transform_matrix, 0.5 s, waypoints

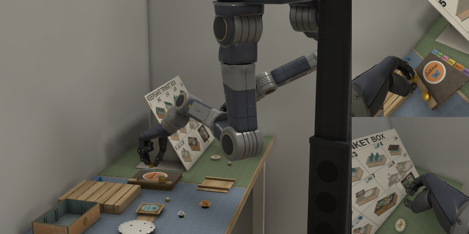R 466 -300 140, 49 43 -76, 65 -76 -1, 15, tips 16 32 124, 24 62 125, 7 62 125, -10 40 66, -21 39 60. L 460 119 87, 7 14 -99, -98 -15 -9, 15, tips 15 -31 124, 24 -63 125, 6 -58 125, -10 -43 56, -22 -42 51. Base. Camera -708 1488 678, 60 -77 -24, -79 -61 -2
right matrix: 0.582 0.652 0.485 0.466 0.495 -0.758 0.425 -0.300 0.645 -0.007 -0.764 0.140; gripper: 0.015; thumb: 0.016 0.032 0.124; index: 0.024 0.062 0.125; middle: 0.007 0.062 0.125; ring: -0.010 0.040 0.066; little: -0.021 0.039 0.060
left matrix: 0.157 -0.985 0.074 0.460 -0.979 -0.146 0.142 0.119 -0.129 -0.095 -0.987 0.087; gripper: 0.015; thumb: 0.015 -0.031 0.124; index: 0.024 -0.063 0.125; middle: 0.006 -0.058 0.125; ring: -0.010 -0.043 0.056; little: -0.022 -0.042 0.051
base: 0.000 0.000 0.000

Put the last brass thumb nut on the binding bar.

right matrix: 0.583 0.652 0.484 0.467 0.495 -0.758 0.425 -0.300 0.644 -0.008 -0.765 0.140; index: 0.024 0.063 0.125; ring: -0.010 0.041 0.066
left matrix: 0.420 -0.907 0.021 0.496 -0.897 -0.412 0.158 0.146 -0.135 -0.085 -0.987 0.069; gripper: 0.000; thumb: 0.017 -0.043 0.121; index: 0.022 -0.053 0.122; middle: 0.006 -0.054 0.123; ring: -0.011 -0.043 0.055; little: -0.022 -0.041 0.052
